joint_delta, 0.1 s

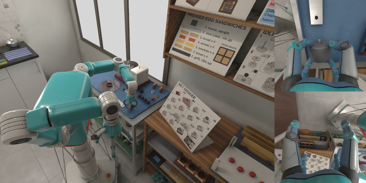R joints 9 147 9 107 -31 87 109, 315 -367 395, 0 0 -100, 0 100 0, 126, tips 0 -73 123, 72 0 123, 0 72 123, -72 0 123. L joints 71 51 -71 112 -97 93 156, 397 197 65, -7 10 -99, 15 99 9, 56, tips 0 34 123, 34 0 123, 0 -35 123, -34 0 122. Torso joints 417. Base. Camera 384 -833 1035, 5 78 -63, 100 -7 0

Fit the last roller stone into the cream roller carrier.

R501500500501500500500500i500500500r500500500 L547524540518568545506485t500479492i469500487m500532487r531500486 B500500500
